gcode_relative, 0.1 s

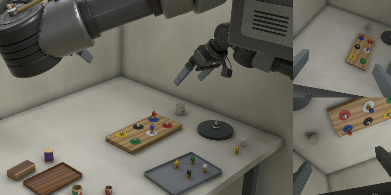R 472 -192 188, 57 8 -81, 6 99 14, 110. L 590 198 342, 28 -74 -61, -96 -27 -11, 110. Base. Camera -351 988 771, 59 -69 -42, -75 -66 3

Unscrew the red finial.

T1 G91 G1 X5.9 Y4.1 Z2.0 A3.8 B1.8 C-6.3 S110.0
